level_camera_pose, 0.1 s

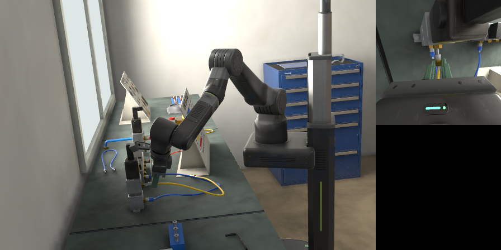R -167 591 1401, -26 91 31, -8 -35 93, 14. Base. Camera 678, -2 27 96, 100 8 0
R458648600474591531492465593014 B500500500

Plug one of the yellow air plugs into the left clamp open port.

R456648600474591531492465593000
